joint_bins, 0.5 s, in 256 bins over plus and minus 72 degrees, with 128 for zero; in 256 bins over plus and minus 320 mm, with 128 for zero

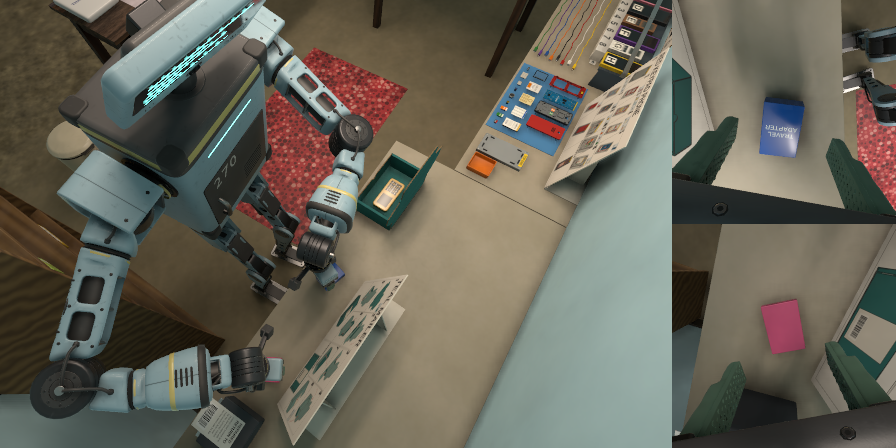R joints 73 76 -84 112 76 -74 103, 357 -411 98, -2 0 -100, 91 41 -1, 72. L joints 79 -7 -89 78 68 -89 146, 371 -122 100, 0 1 -100, -87 49 0, 80. Torso joints 506. Base. Camera 560 -356 1120, -20 35 -92, 90 44 -3

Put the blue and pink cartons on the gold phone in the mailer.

115 118 123 115 118 143 132 167 117 132 122 119 118 140 128 185 128 128 128 128
